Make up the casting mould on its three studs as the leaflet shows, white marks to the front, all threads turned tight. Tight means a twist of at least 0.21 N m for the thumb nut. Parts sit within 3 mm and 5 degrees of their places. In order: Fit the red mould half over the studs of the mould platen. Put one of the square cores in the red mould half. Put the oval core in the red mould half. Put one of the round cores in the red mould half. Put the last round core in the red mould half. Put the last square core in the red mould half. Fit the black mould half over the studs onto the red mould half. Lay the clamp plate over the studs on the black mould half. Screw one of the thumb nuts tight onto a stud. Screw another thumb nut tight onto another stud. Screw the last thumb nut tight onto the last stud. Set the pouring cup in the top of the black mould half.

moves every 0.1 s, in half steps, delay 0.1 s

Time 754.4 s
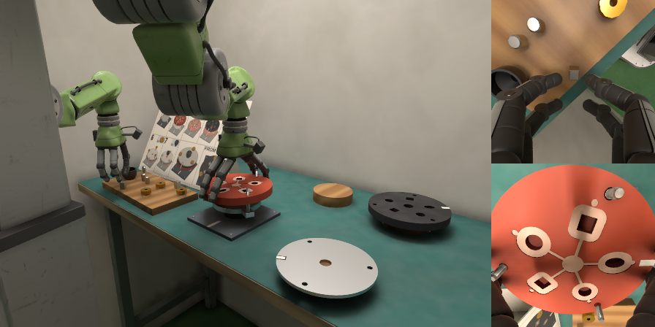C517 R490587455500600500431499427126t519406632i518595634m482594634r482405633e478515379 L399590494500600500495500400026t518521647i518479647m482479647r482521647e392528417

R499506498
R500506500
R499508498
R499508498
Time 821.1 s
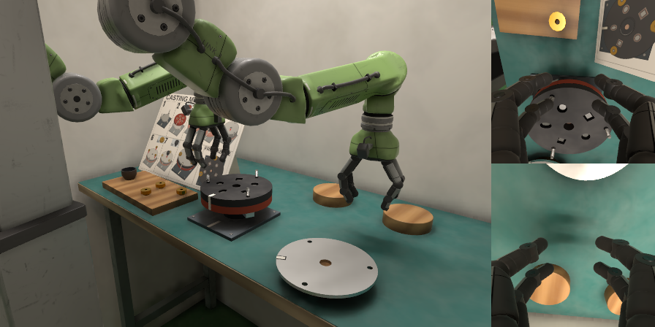C517 R561580420500600500414499551056t518463647i518535647m482534647r482466647e495518384 L472572472499600500566500575050t518533647i518467647m482467647r482533647e406525434

R486502454500476500500t500503499i500497499m500496499r500503499 L537500451500506500500
R491504463498480501500t500504500i500502500m500502500r500497500 L538500453498508501500
R492504469497482499500m500502500 L539500450497508499500
R492502473499486498500 L536500449499508498500
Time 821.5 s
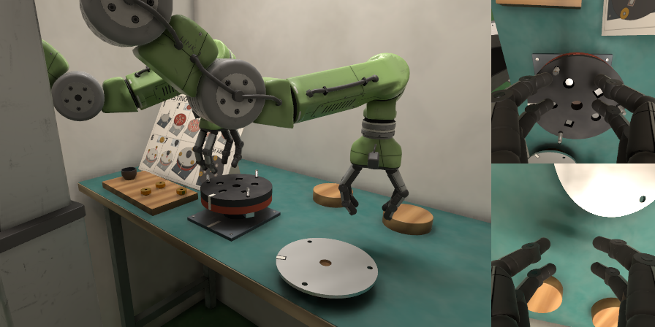C517 R559581411500600500406500534049t518466646i518532646m482531646r482469646e489518379 L480572461499600500570501571050t518533647i518467647m482467647r482533647e410524433

R490500476500488500500 L536500447500508500500
R493500477500490500500 L534500448500508500500
R493500479500490500500 L535500449499508498500
R493500479500488500500 L536502449499508498500
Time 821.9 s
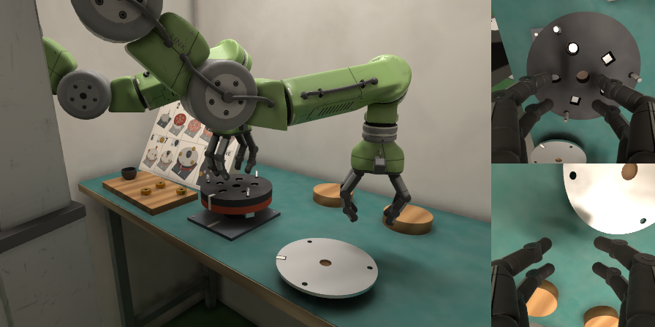C517 R557581406500600500403500526049t518467647i518533646m482533646r482467646e486518377 L489572450499600501574500567050t518533647i518467647m482467647r482533647e415523431

R493500477498488501500 L537504451499508498500
R490502476498488501500 L537504451499508498500
R492500473500486500500 L535504449498506501500
R491500471500486500500 L535506449498506501500
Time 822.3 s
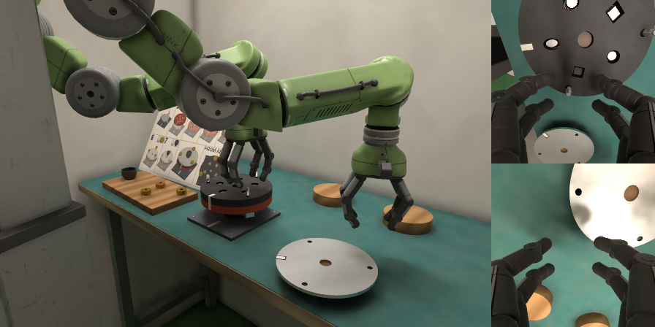C517 R556582401500600500401500516049t518467647i518533646m482533646r482467646e484518376 L497574439499600500578500562050t518533647i518467647m482467647r482533647e421522429

R491502471500486500500 L535510449499508498500
R491502471499484498500 L533516452499508498500
R489500470499484498500 L533518452499508498500
R490500468500484500500 L534520454499508498500
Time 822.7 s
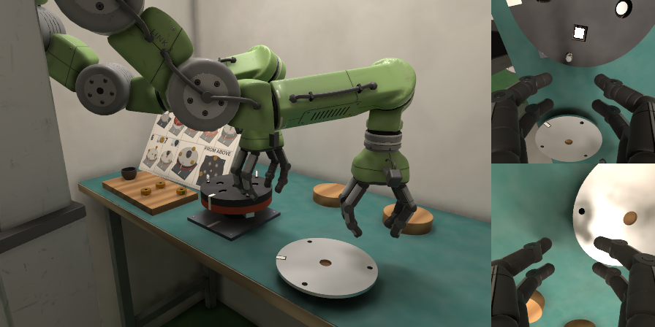C517 R555582395500600500400500505049t518467647i518533646m482533646r482467646e481518375 L505576428499600500581501558050t518533647i518467647m482467647r482533647e428521426

R489502466500482500500 L530524455499506498500
R489504466500480500500 L529526458499506498500
R489502464500480500500 L527528460499506498500
R488502462498480501500 L526528463499506498500
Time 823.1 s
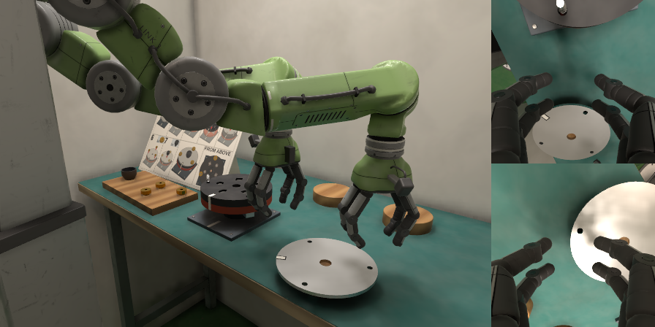C517 R553583387500600501400500491049t518467647i518533646m482533646r482467646e477517374 L513582418499600500584501554050t518533647i518467647m482467647r482533647e435519423

R487502458498478501500 L516526476
R486502456500478500500 L505522488
R486504454500476500500 L501522496
R486504450499472498500 L499522496
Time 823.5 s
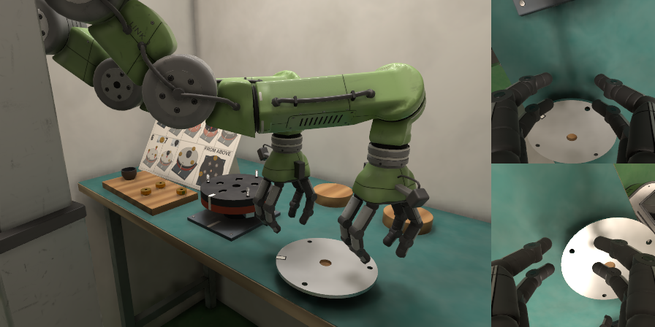C517 R551584378500600501403500475049t518467647i518533646m482533646r482467646e474517374 L516588414500600500585500552050t518533647i518467647m482467647r482533647e440517421

R483504440499468498500 L499512496500502500500
R482508434498466501500 L499502498
R486524448498474501500
R490534469500484500500
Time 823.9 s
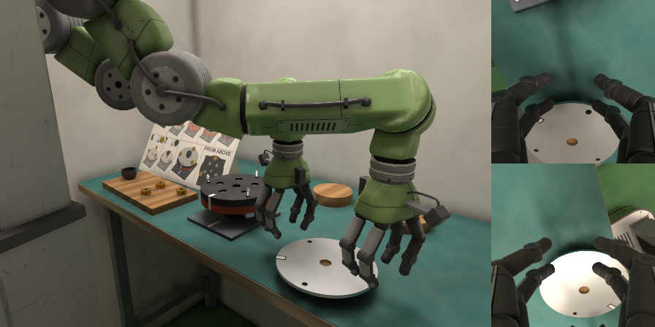C517 R548586365500600500412500453049t518467647i518533646m482533646r482467646e472516374 L516590414499600500586501551050t518533647i518467647m482467647r482533647e441517421

R494524487
R497508497497498499500
hold
hold
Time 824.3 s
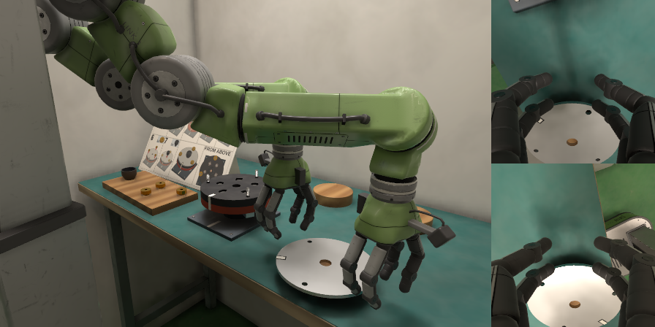C517 R547590363500600500414500448049t518467647i518533646m482533646r482467646e472517375 L516590414499600500586501551050t518533647i518467647m482467647r482533647e440517421

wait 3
R498498501
hold
hold
R497510499 L499512496
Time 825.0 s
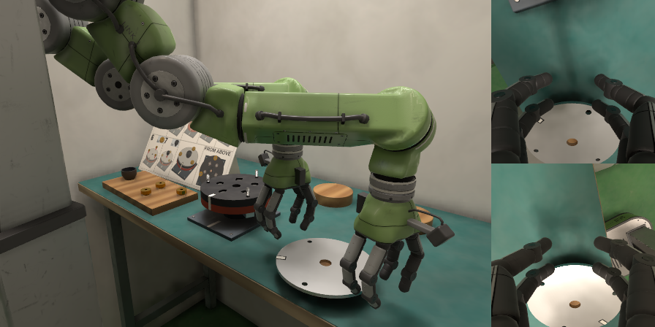C517 R547590363500600500414500449049t518467647i518533646m482533646r482467646e471517375 L516590414499600500586501551050t518533647i518467647m482467647r482533647e440517421

R497522499 L500524494
R497526499 L501526496
R498524501 L501522497
R498514501 L497514499
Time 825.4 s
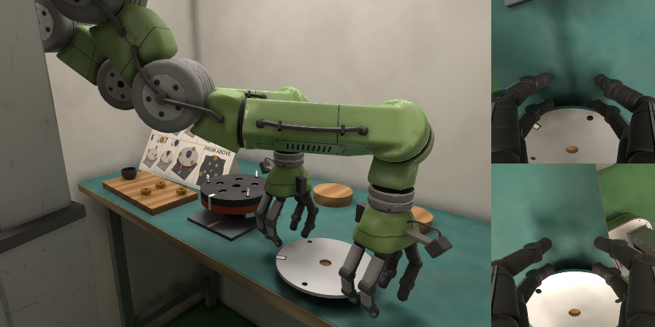C517 R547594363500600500414500449049t518467647i518533646m482533646r482467646e472518374 L517594413499600500586501551050t518533647i518467647m482467647r482533647e442517420

hold
hold
R495496504 L500498494
R492498509 L505498488
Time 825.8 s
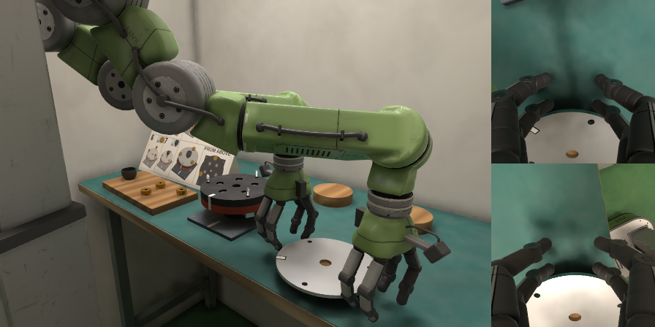C517 R547596363500600500414500449049t518467647i518533646m482533646r482467646e472519374 L517596413499600500586501551050t518533647i518467647m482467647r482533647e442517420

R491498511 L505498488
R491500511 L503500489
R491498511 L505498490
R491500511 L505498490r500499500
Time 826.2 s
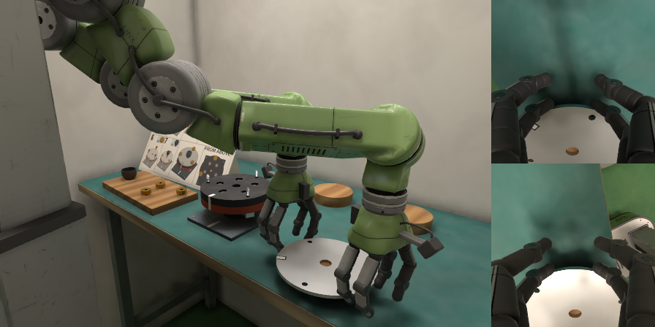C517 R546596365501600499414500448049t518467647i518533646m482534647r482467646e470519375 L518597411499600500586501551050t518533647i518467647m482467647r482534647e444516419

L503498489
R490498509 L503494489m500501500
R491482511m500498500 L503478491
R493466517503498501500 L505460496497498499500r500497499
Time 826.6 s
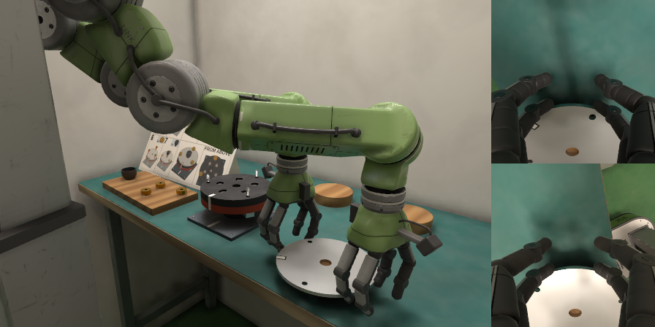C517 R546595365501600499414500448049t518467647i518533646m482534647r482467646e470518375 L518596411499600501586501552050t518533647i518467647m482467647r482535647e444516419

R501458537503494501500m500497500 L506448513499494496500
R508458560503488503500 L506450532499488496500r500496499
R515462575503484503500m500496499 L505454542497486499500r500496499
R516466579503484501500 L506458546497484499500
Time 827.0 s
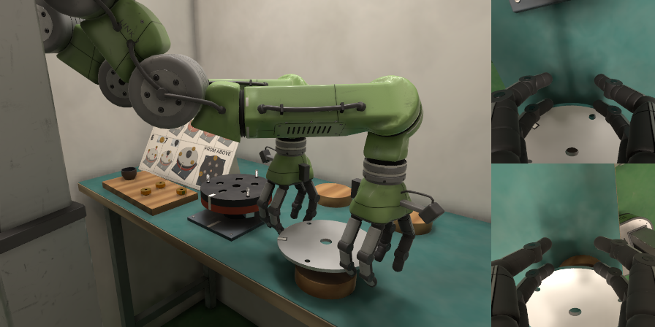C517 R549587373501600499418500443049t518467647i518533646m482534647r482466646e471516374 L518588417499600501582500558050t518533647i518467647m482466647r482535647e442516421

R517468581503484501500 L509458548497484497500r500495499
R515468581503482503500m500496499e535502504 L506460546497484497500m500502499
R512468584503482503500e536512508 L500460546499482498500r500495499
R504470587503480503500r500502501e533510511 L493462546499480498500r500495499
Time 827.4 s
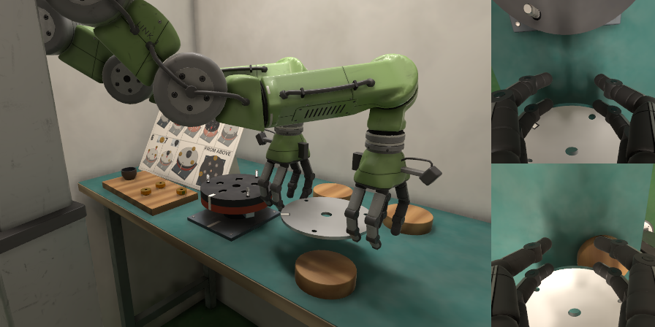C517 R554580389501600499426500433049t518467647i518533646m482534647r482466646e477516374 L518581429499600500574501567050t518533647i518467647m482466647r482534647e442515426

R496472587503478503500e527502513 L485466545499480496500
R488474588503478501500 L476468543499478496500r500494499
R474480586503478501500 L464472540499476498500
R465484584503476503500r500503499 L455478537499476498500m500503500
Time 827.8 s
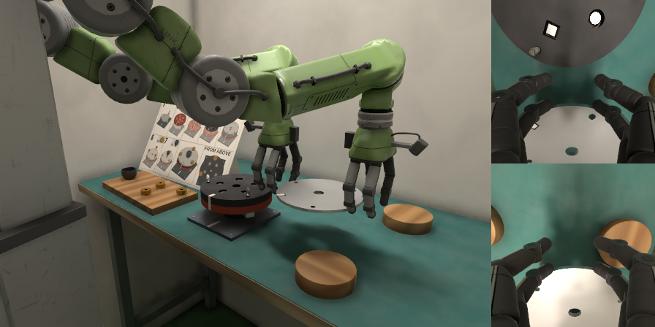C517 R555574407501600498438500422049t518467647i518533646m482534647r482466647e483517376 L513575440499600501561500579050t518533647i518467647m482466646r482534647e438516430

R458488580503474503500 L449482531499476498500r500494499
R451490578503474503500m500496499 L444484528499476496500
R445492574503474503500 L440486523499474496500
R442496568503474503500 L436488518499474498500m500504500r500494499
